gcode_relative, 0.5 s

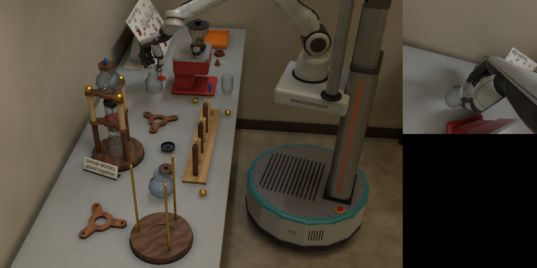R 766 211 133, -1 -1 -100, 97 -26 0, 49, tips 22 31 177, 30 101 178, 6 101 178, -18 95 173, -39 98 155. Base. Camera -212 2044 1244, 30 -75 -59, -93 -37 -1

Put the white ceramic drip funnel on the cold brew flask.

G91 G1 X0.3 Y1.5 Z-11.0 A1.8 B0.3 C0.0 S33.5
